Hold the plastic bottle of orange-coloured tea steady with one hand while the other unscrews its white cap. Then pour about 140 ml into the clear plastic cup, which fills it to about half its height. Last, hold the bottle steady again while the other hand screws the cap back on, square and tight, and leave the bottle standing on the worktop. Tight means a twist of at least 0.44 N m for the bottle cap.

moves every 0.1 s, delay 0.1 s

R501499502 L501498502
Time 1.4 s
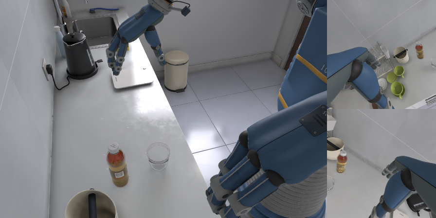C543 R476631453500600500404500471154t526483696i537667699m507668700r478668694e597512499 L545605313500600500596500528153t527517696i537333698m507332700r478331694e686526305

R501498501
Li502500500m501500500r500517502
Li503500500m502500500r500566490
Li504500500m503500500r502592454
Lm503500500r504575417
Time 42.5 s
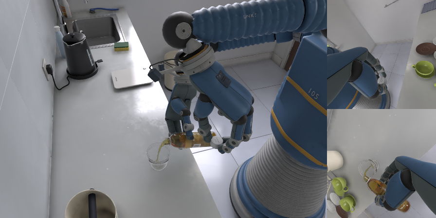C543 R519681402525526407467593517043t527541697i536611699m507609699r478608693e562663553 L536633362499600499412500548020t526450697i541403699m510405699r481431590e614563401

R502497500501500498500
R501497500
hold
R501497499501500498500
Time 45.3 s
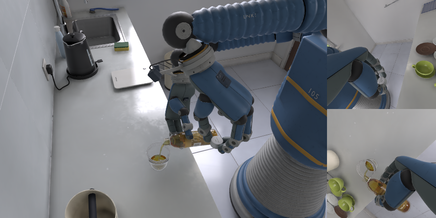C543 R519680402527526407474595519043t527541697i536611699m507609699r478608693e561661551 L536633362499600499412500548021t525451697i541403699m511404699r481431590e614563401

R501498499
Lt504474492i498515495m500512495
R501497499500500498500 Lt504472491i497516494
Lm499513494
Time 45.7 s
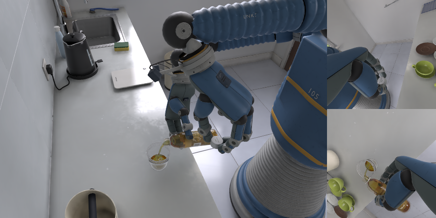C543 R519680402527526407474595519043t527541697i536611699m507609699r478608693e561661551 L536633362499600499412500548021t525451697i542403699m511404699r481431590e614563401

R502496499501500498500
R502497500
R502497500501500499500
R501498500
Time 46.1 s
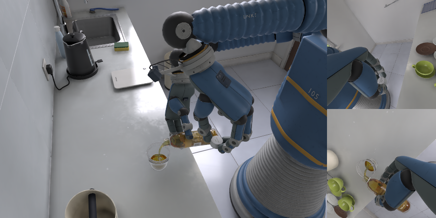C543 R519680402528526407476595519043t527541697i536611699m507609699r478608693e561660550 L536633362499600499412500548021t525451697i541403699m510405699r481431590e614563401

hold
R501497499500500499500
hold
hold
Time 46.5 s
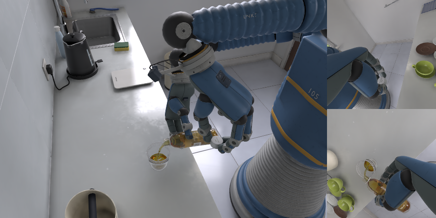C543 R519680402528526407476595520043t527541697i536611699m507609699r478608693e561660550 L536633362499600499412500548021t525451697i541403699m510405699r481431590e614563401

R501497500501500499500
hold
hold
R501498499500500499500
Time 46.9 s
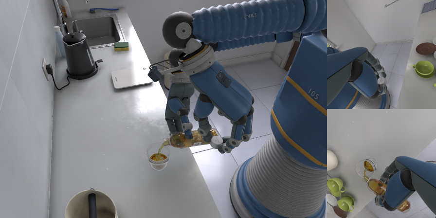C543 R519679402528526408477595520043t527541697i536611699m507609699r478608693e560660550 L536633362499600499412500548021t525451697i541403699m510405699r481431590e614563401

R501497499500501498500
hold
hold
hold
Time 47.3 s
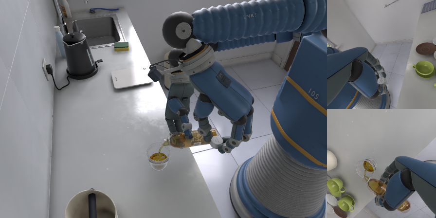C543 R519679402528526407479596520043t527541697i536611699m507609699r478608693e560660549 L536633362499600499412500548021t525451697i541403699m510405699r481431590e614563401

R502499500500500501500
R502500500499500505500e503509500
R502503500497500512500
R502504500495500517500
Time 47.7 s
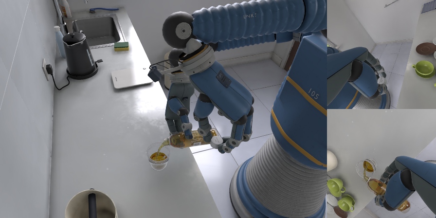C543 R519679402527526407477595520043t527541697i536611699m507609699r478608693e561660550 L536633362499600499412500548021t525451697i541403699m510405699r481431590e614563401

R502505500494500520500
R502499500494500520500
R502492500494500520500
R502485500494500520500
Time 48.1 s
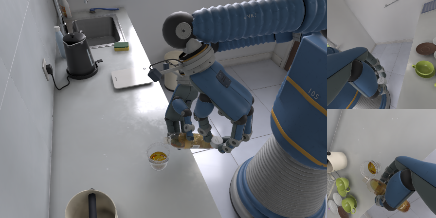C543 R519681402521525406456589514043t526540697i536610699m507609699r478608693e564665557 L536633362499600499412500548021t525451697i541403699m510405699r481431590e614563401

R503482500494500520500e508509512
R504481500494500520500e508511511
R507481500494500520500e509512511
R509483500494500520500e510514512
